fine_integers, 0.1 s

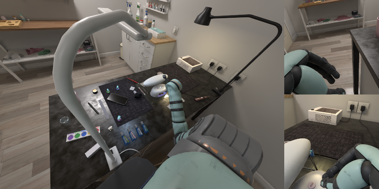R 405 -598 97, 63 -13 -77, -19 -98 0, 0, tips 12 33 104, 15 42 105, 5 37 59. L 418 311 117, 10 -56 -82, -99 -17 0, 17, tips 13 -24 104, 20 -54 105, 6 -54 106. Base. Head -40 41. Camera 142 -55 578, 46 -49 -74, -64 -76 11
40479,-59792,9726,28753,-2771,10463,0,1230,3305,10418,1525,4164,10508,543,3672,5928,41788,31116,11707,20476,-17223,6409,1716,1262,-2438,10406,1962,-5399,10502,589,-5429,10570,0,0,0,-7064,7110

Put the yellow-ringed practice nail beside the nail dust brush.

39599,-59589,9942,28762,-2778,10451,1,1258,3729,10279,1448,4113,10471,541,3670,5981,41799,31106,11696,20473,-17217,6409,1738,1256,-2423,10408,1960,-5395,10504,588,-5498,10507,-3,0,-3,-7034,7108
